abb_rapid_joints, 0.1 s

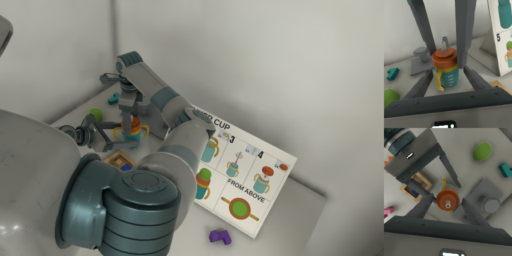R joints 62 5 -69 65 57 -93 137, 685 5 107, 1 -1 -100, 99 12 1, 92. L joints 8 -1 -11 93 39 -45 139, 675 12 53, 69 -58 -42, -64 -77 1, 98. Torso joints 920. Base. Camera -168 -324 986, 72 9 -69, 23 -97 12
T_ROB_R: MoveAbsJ [62.5,5.4,-69.3,65.3,56.9,-93.1,136.9], vmax, fine, tool0;
T_ROB_R: g_MoveTo 91.7;
T_ROB_L: MoveAbsJ [7.9,-0.8,-11.1,92.6,38.6,-45.2,138.6], vmax, fine, tool0;
T_ROB_L: g_MoveTo 98.0;
Set_torso [919.9];
Set_base [0.0,0.0,0.0];

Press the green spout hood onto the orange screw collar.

T_ROB_L: MoveAbsJ [3.4,2.7,-9.5,103.8,38.9,-50.6,142.4], vmax, fine, tool0;
Set_base [0.0,-0.1,0.0];
